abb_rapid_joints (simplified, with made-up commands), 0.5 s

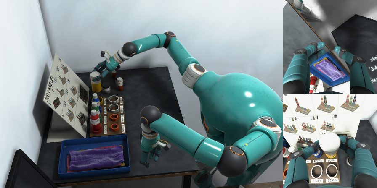R joints 142 131 -96 123 -114 64 -39, 508 -538 194, 73 -30 -61, -39 -92 0, 44, tips 0 -31 145, 12 29 147, -12 31 147. L joints 140 55 -80 91 -69 97 96, 523 77 164, 1 0 -100, 88 48 0, 24, tips 0 21 145, 12 -20 146, -12 -21 146. Torso joints 304. Base. Camera 900 772 1110, -35 -71 -61, -89 46 -3
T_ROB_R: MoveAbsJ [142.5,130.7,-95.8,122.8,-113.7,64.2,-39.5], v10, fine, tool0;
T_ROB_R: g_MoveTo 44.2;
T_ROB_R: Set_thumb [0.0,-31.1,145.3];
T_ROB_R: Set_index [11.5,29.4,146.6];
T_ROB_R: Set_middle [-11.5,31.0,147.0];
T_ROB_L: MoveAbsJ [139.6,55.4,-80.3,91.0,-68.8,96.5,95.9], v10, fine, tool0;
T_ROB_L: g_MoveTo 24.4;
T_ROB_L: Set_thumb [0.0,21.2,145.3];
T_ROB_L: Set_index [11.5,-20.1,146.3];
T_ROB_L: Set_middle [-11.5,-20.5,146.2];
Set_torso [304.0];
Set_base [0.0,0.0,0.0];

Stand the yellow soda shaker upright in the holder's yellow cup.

T_ROB_R: MoveAbsJ [140.6,131.0,-103.0,124.3,-120.5,57.8,-34.4], v100, fine, tool0;
T_ROB_R: g_MoveTo 29.7;
T_ROB_R: Set_thumb [0.0,-17.7,142.4];
T_ROB_R: Set_index [11.5,20.6,144.8];
T_ROB_R: Set_middle [-11.5,19.1,144.7];
T_ROB_L: MoveAbsJ [139.5,55.4,-80.3,91.1,-68.8,96.5,95.9], v10, fine, tool0;
T_ROB_L: g_MoveTo 24.6;
T_ROB_L: Set_thumb [0.0,21.8,145.6];
T_ROB_L: Set_index [11.5,-20.2,146.3];
T_ROB_L: Set_middle [-11.5,-21.4,146.9];
Set_base [-0.1,0.0,0.0];
